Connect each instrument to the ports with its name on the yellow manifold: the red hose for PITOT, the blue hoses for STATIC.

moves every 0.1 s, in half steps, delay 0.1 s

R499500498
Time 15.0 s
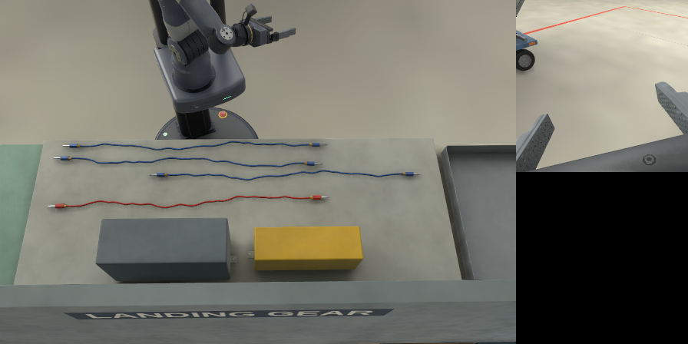C564 R525781519580529553560466428110e428721540

B501503495
B502510483
B504520467
B506528452
B509535440
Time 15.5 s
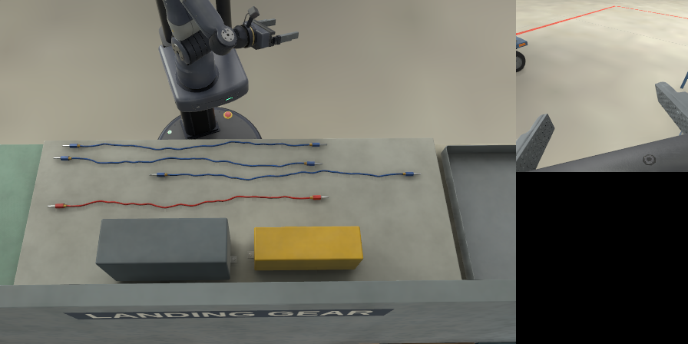C564 R529781514584529547555466424110e432721542

B510538435
B510539433
B509537436
B508532445
B506524458
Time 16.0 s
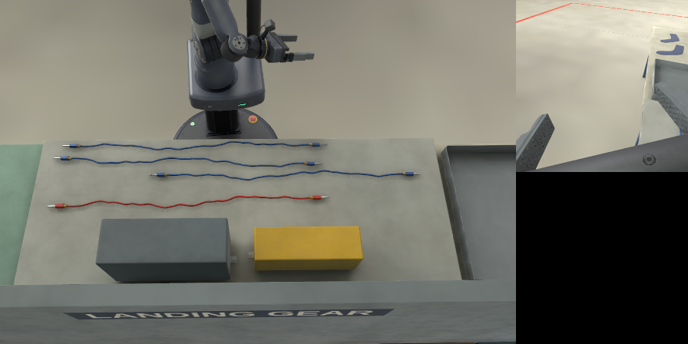C564 R541781497592529527537466413110e455721545

B503516471
B501506488
hold
hold
hold
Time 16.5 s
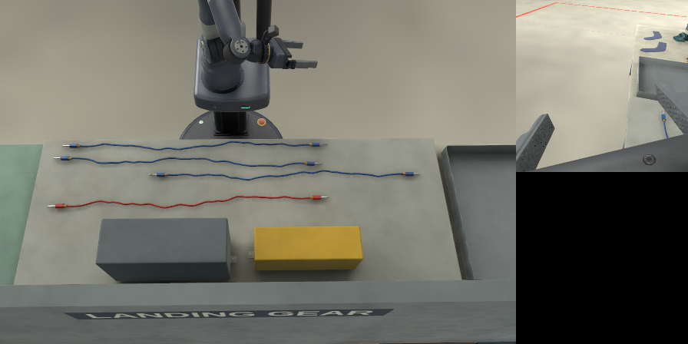C564 R544781489594529519529466410110e463721545

hold
R497512487505502504460
R498526471512506506460
R499544453519508508460
R499560437521512511460
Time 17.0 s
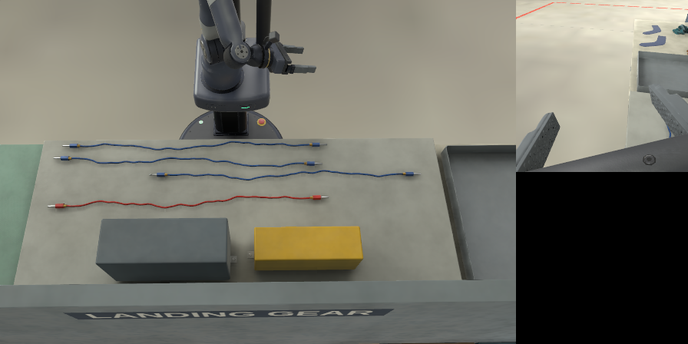C564 R544784486593530518528470409098e465720541

R499570427521512514460
R498576423519514518460
R497578421515512519465
R497580421514512517500
R497580421509512515500
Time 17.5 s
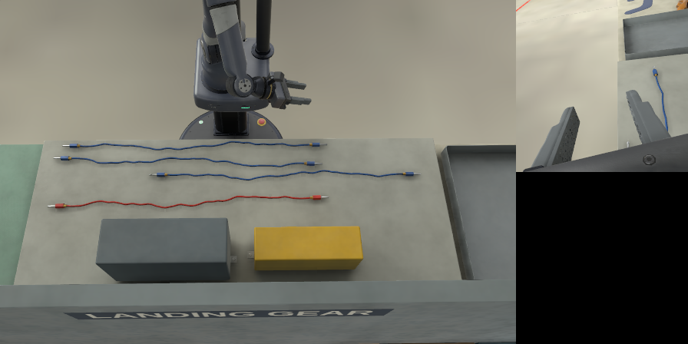C564 R545803467590540515520491402053e475718513

R497578421507510515500
R497574424504508515500
R497576424504508515500
R497578424502508516500
R497578424499506516500
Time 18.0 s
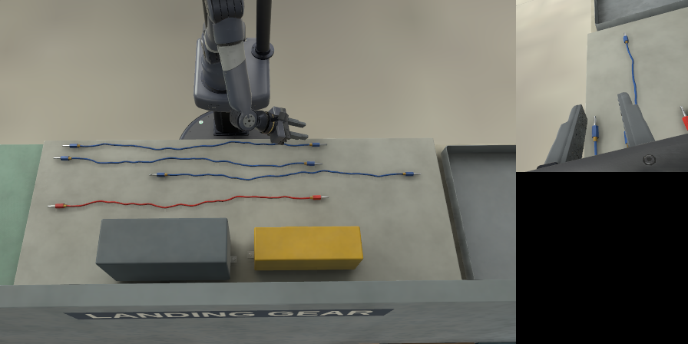C564 R544827443585552510511501401036e482725485

R498580426498506514500
R498580428497506512500
R498580428496506511500
R496580430496506511500
R497574441497504510500
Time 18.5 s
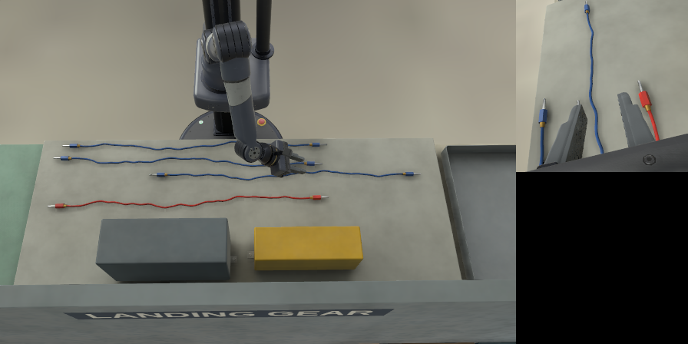C564 R544849422578562505506501400036e487739464

R498562451
R499544466498502501500
R498528478
R498512491500502500500
hold
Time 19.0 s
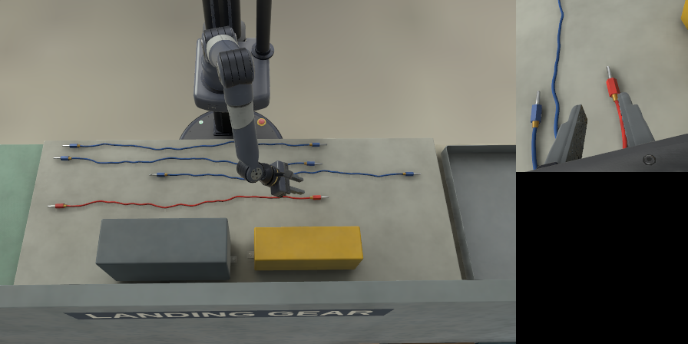C564 R544862412576565504505500400036e489752452

R498498501
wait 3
R498496504
R496496505
hold
hold
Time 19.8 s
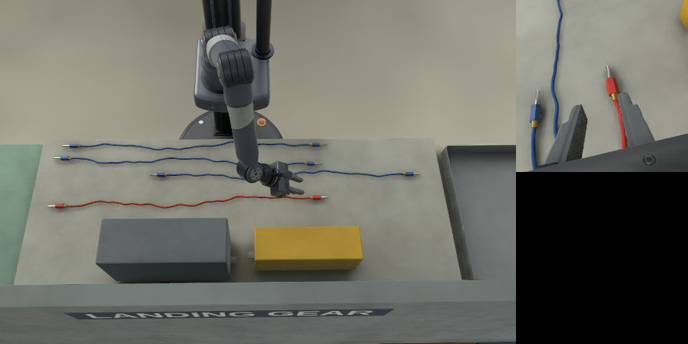C564 R543862412576565503504500400036e489752452

R498498501
hold
R507506499
R520518497
R536536495
R549550492498500501500
R549554495
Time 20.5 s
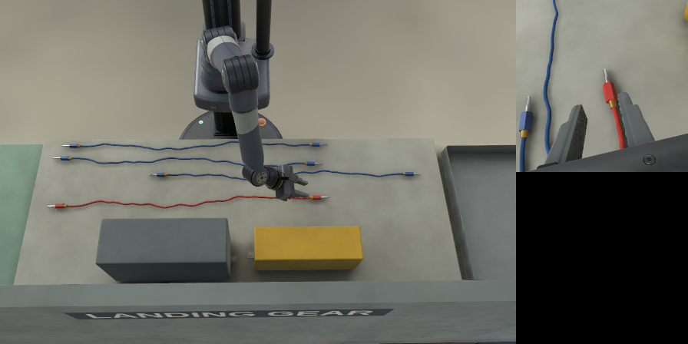C564 R550868411576565504504500400036e492756450

R539550498
R524542499
R514530499
R506518501
hold
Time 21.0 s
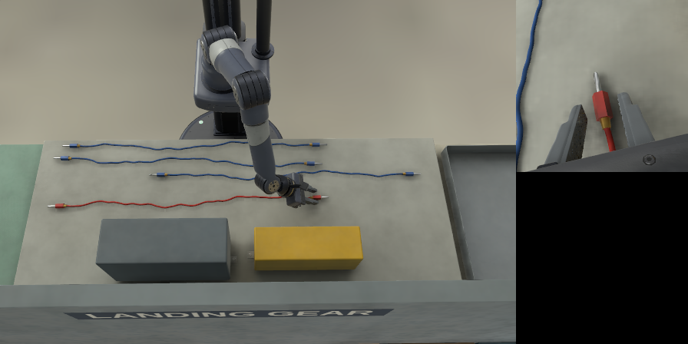C564 R558880409576565503504500400036e500767445

hold
hold
R498498501500502500464
hold
hold
hold
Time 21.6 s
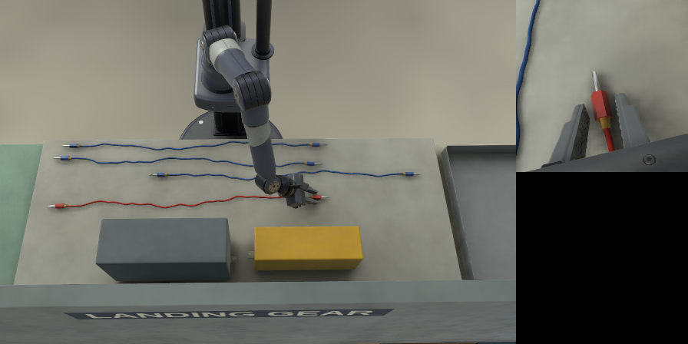C564 R558881409576565503503500400030e500768445

hold
hold
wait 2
R500484497497498500500
R504468495496500498500
R504464492496506501500
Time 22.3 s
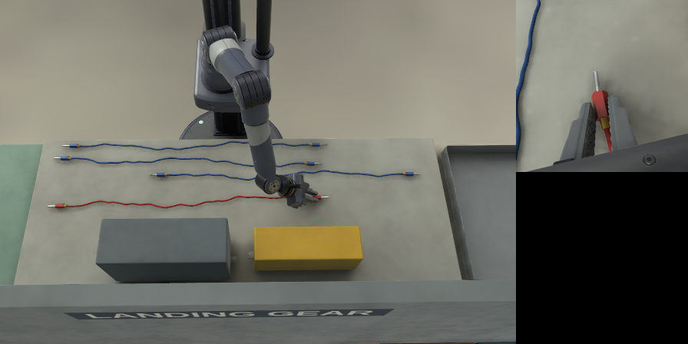C564 R558879409576565502504499400016e500767445

R504468492498512504500
R501474492502520509500
R499480493505526514500
R499484493507530515500
R498488494505532514500
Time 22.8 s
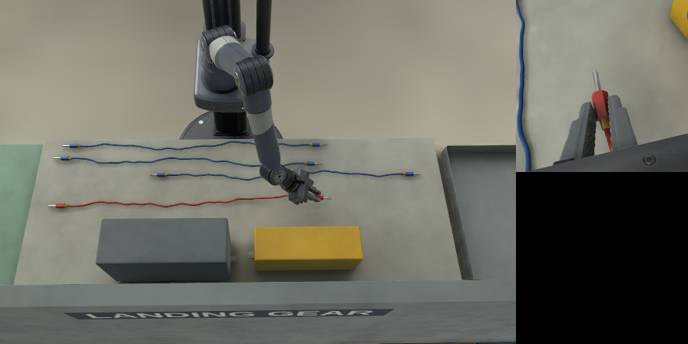C564 R559872406570571491487500401016e501759451

R497486492504532512500
R498484494503532510500
R498484494500534510500
R496486495500534510500
R495484494501534507500
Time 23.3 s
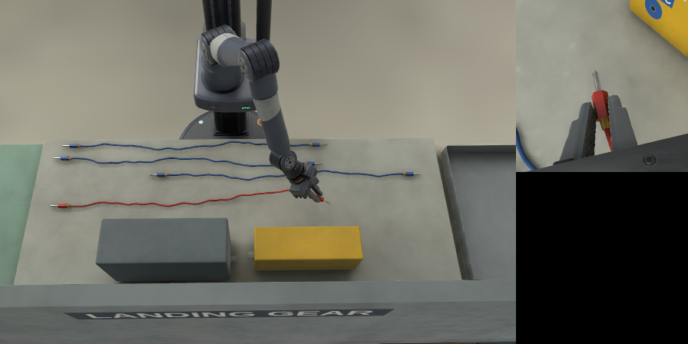C564 R559868404556578473457500410016e505751458

R495484494499536506500
R496484495498536504500
R495482496497534502500
R492484496497534502500
R491484495496536501500
